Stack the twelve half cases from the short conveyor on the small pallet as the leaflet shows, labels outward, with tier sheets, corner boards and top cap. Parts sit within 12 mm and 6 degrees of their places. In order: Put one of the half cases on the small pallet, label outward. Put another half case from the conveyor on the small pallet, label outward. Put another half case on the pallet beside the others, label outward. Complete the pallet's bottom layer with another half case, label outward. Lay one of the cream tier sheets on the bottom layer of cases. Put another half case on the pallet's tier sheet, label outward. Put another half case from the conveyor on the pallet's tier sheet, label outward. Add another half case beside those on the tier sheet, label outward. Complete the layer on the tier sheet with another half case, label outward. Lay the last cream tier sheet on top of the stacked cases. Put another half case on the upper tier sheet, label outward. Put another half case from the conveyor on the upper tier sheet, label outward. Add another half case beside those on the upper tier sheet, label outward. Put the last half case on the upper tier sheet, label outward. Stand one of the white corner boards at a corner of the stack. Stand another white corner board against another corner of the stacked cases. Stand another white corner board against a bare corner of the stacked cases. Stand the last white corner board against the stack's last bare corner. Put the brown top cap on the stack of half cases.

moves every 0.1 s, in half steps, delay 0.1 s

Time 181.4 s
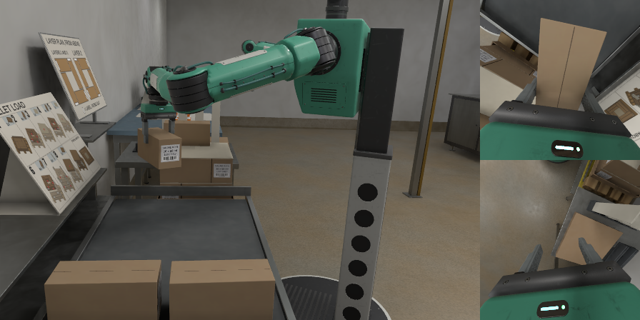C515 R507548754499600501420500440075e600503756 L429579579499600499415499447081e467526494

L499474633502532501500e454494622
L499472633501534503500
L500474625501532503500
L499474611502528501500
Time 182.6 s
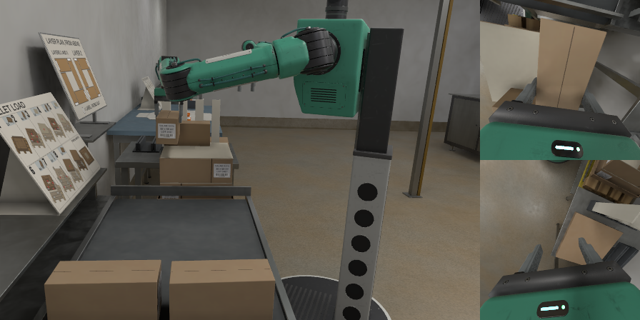C515 R507548754499600501420500440075e601503756 L428571631499600500401499489081e454524541

hold
L501494496
L502494494
hold
hold
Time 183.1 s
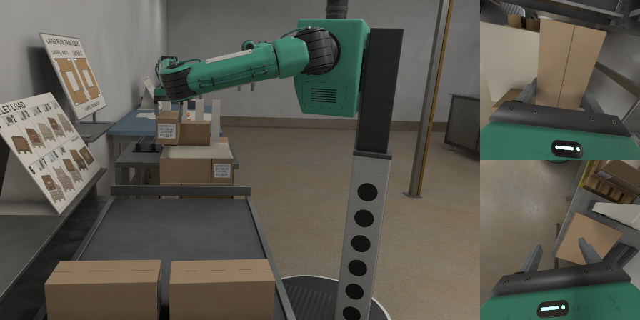C515 R507548754499600501420500440075e601503756 L428571631499600500401499489081e454524541

hold
L504502500498500499500
L506514500
L509532504
L512542507498500499500
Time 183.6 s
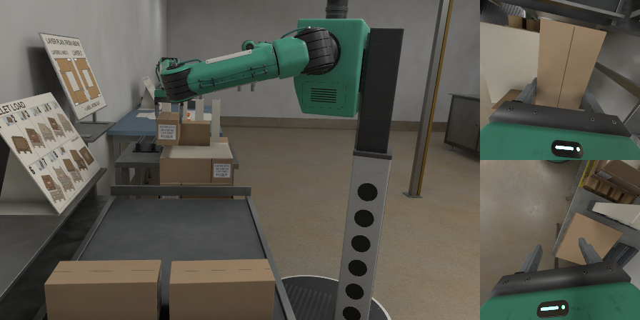C515 R507548754499600501420500440075e601503756 L429573631499600499401499489081e455525542

L513544510
L510536508
L506524502
L503510499
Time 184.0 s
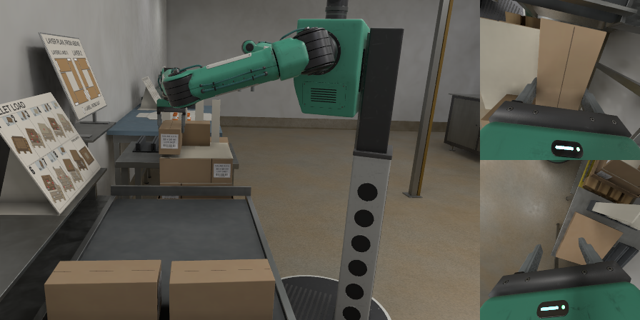C515 R507548754499600501420500440075e601503756 L430583633500600498401499489081e456530544

hold
hold
hold
L503500497500500500519
hold
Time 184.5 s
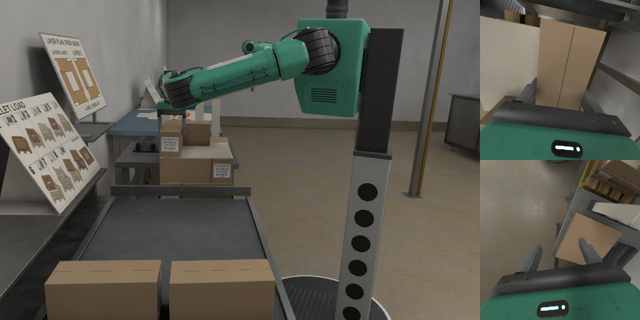C515 R507548754499600501420500440075e601503756 L431585634500600499401500489081e456531544

hold
L501494496e497490501
L500484496
L500472494
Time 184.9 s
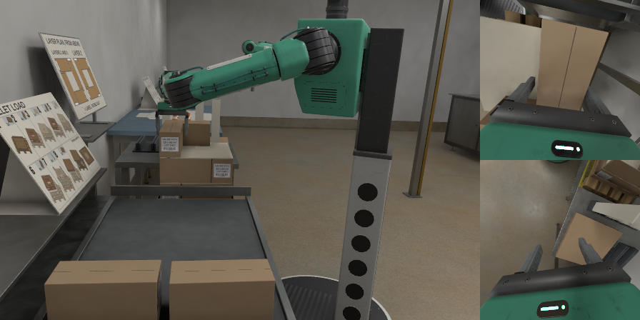C515 R507548754499600501420500440075e601503756 L431585634500600499401500489100e456530544

L502462479500496500500
L504456458500492500500
L504460431500486500500
L503470405500480500500
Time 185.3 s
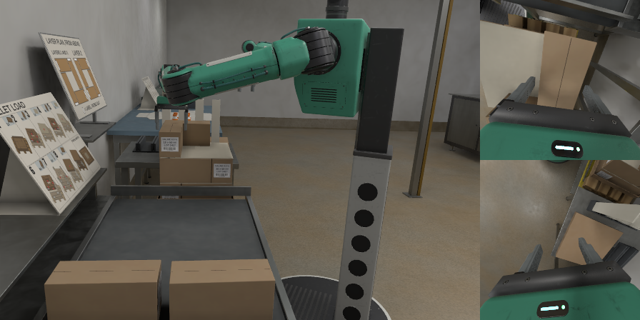C515 R507548754499600501420500440075e600503756 L431578630500600499401500487100e455527540

L504488381500476500500
L507502367501474498500
L507510363501472498500e530496376
L506508365500472500500
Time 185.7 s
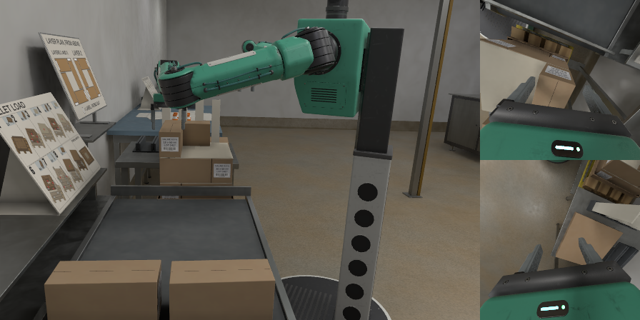C515 R507548754499600501420500440075e600503756 L432575606500600499405499470100e458527518

L505510362498472499500
L506510365499474497500
L507508363501472498500
L505508362500472500500
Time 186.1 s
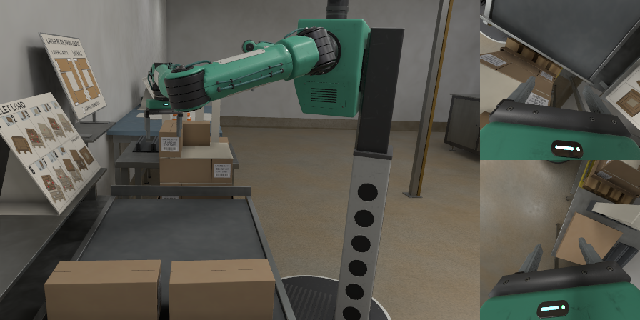C515 R507548754499600501420500440075e601503756 L433577578500600499412500452100e467525492

L505508362500472500500
L507510363500472500500
L508508366500472500500
L506508365498472499500
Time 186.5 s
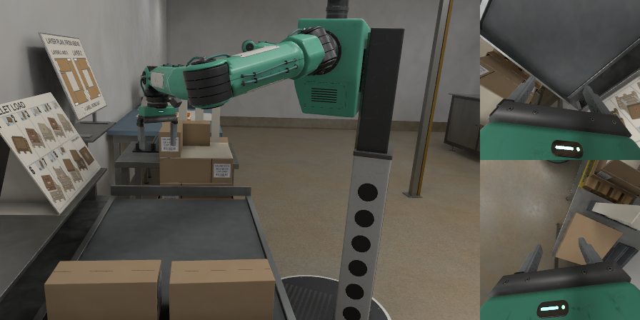C515 R507548754499600501420500440075e600503756 L434579549500600499424500435100e483519470

L505508367498474499500
L504510364500472500500
L506508365500472500500
L506508365500472500500
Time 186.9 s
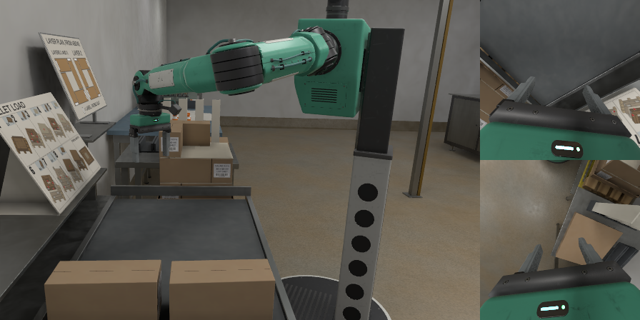C515 R507548754499600501420500440075e600503756 L435581520501600499439500421100e499509455

L506508365500472500500
L506508365500472500500
L506508365500472500500
L507508363500472500500
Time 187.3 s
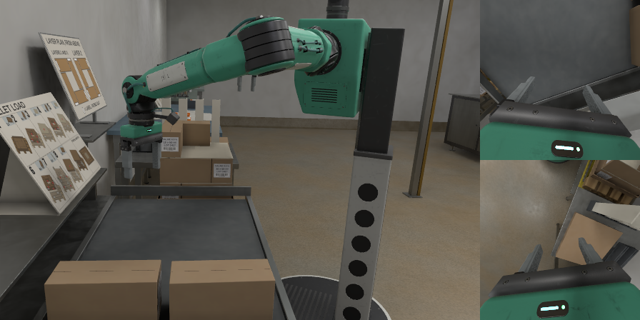C515 R507548754499600501420500440075e600503756 L436583492501600499457500410100e512498448

L508508366500472500500e533480487
L506508365500472500500e527488491
L505508369500474500500e517488496
L507508367498474499500e507490498
